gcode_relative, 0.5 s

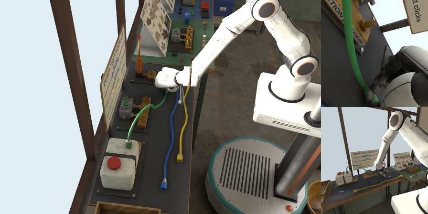R 627 46 23, -2 -54 -84, 100 -3 -1, 4, tips 21 49 176, 23 87 178, 9 62 91, -14 58 81, -31 59 73. Camera 352 1202 1115, 18 -67 -72, -95 -30 4

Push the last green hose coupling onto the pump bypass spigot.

G91 G1 X4.0 Y9.1 Z27.3 A0.0 B-2.5 C-2.1 S0.0
M100 (middle) 0.1 2.1 -1.4
M100 (ring) 0.4 1.5 -1.3
M100 (little) -0.5 0.9 -0.5
